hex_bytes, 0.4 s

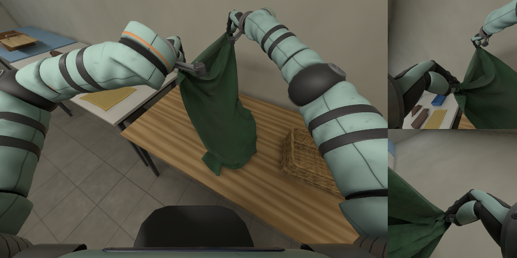R 158 177 714, -7 71 70, -33 -68 66, 0, tips 9 31 104, 18 37 104, 4 43 106. L -33 178 380, 20 82 54, 8 54 -84, 0, tips 11 -33 105, 18 -41 105, 4 -41 105. Base. Head 0 48. Camera 648, 0 78 63, 100 0 0

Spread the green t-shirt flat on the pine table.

7FA808802800800800FFF8008008008008008008008008007FE8057FF7FA7F480AFFF8008008008008008008008008009089DB80C800800
